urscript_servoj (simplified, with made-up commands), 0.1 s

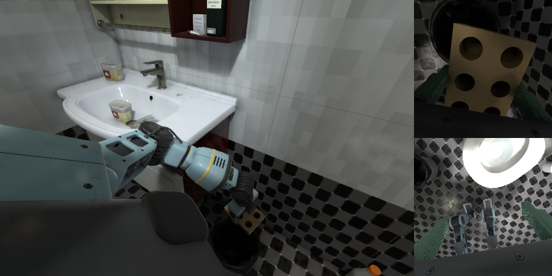R joints 141 39 -83 121 110 -98 83, 408 -142 958, 0 0 -100, 0 -100 0, 110. L joints 89 53 -90 88 55 -55 147, 532 359 540, 22 6 -97, 96 15 23, 90. Torso joints 294. Base. Head 59 36. Camera 193 75 1210, 41 69 -59, 86 -51 0
right: servoj([2.4634, 0.6870, -1.4542, 2.1044, 1.9261, -1.7103, 1.4570])
right: rq_move(0)
left: servoj([1.5522, 0.9201, -1.5746, 1.5298, 0.9542, -0.9540, 2.5572])
left: rq_move(47)
set_torso([0.294])
set_base([0.000, 0.000, 0.0000])
set_head([1.0346, 0.6311])

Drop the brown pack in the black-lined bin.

right: servoj([2.4640, 0.6870, -1.4535, 2.1040, 1.9269, -1.7109, 1.4571])
left: servoj([1.4728, 0.8351, -1.5952, 1.3649, 0.8695, -0.8218, 2.5773])
left: rq_move(51)
set_head([1.0323, 0.6315])
